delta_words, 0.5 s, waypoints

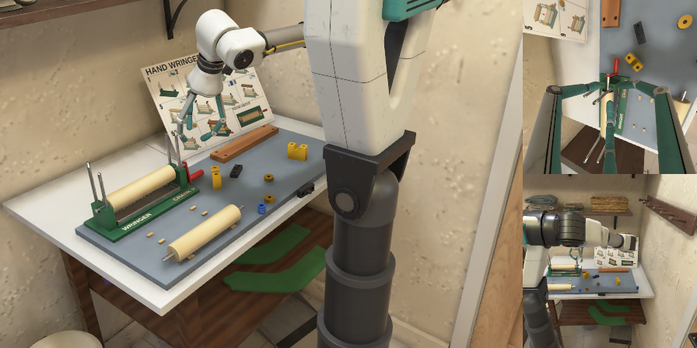R -188 519 1130, -31 92 24, 36 35 -87, 41, tips 0 -27 199, 23 13 200, -23 13 200. Base. Camera 706, -1 49 87, 100 3 0

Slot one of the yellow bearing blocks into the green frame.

R right 43 down 106 away 46 tipnear 16 cw 13 tipright 16 open 1t500500500i500500500m501500500 B500500500
